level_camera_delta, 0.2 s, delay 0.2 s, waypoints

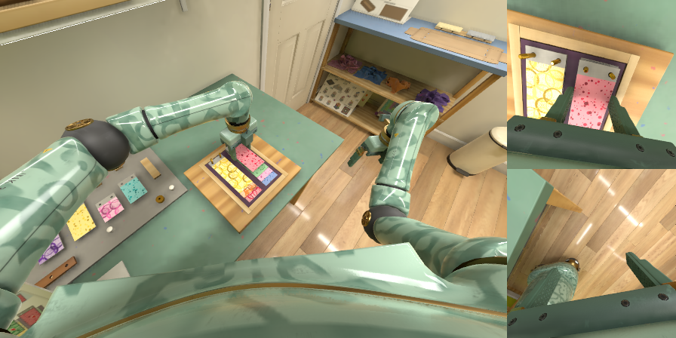R 415 517 342, 0 100 0, 99 0 11, 110. L -44 472 356, 0 100 0, 70 0 72, 57. Base. Camera 532, 0 86 51, 100 0 0

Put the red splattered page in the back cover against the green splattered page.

R500499500 L500505500500500500490 B500500500
